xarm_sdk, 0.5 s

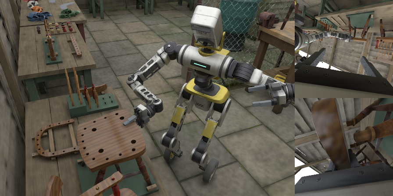R 609 -131 298, 97 -22 -12, -11 6 -99, 28. L 255 328 473, 38 -86 -34, 91 41 0, 110. Base. Camera 1269 429 1089, -67 -45 -58, -57 82 3
right.set_servo_cartesian([609.2, -130.7, 297.8, -96.9, 2.0, -102.8])
right.set_gripper_position(216)
left.set_servo_cartesian([254.8, 327.8, 473.4, -180.0, 70.0, 114.1])
left.set_gripper_position(850)
base.move(0.0, 0.0, 0.0)

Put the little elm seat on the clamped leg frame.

right.set_servo_cartesian([608.5, -128.5, 299.1, -93.2, 2.2, -102.6])
right.set_gripper_position(0)
left.set_servo_cartesian([253.6, 328.0, 473.8, -180.3, 70.1, 113.8])
base.move(-0.1, 0.0, 0.0)
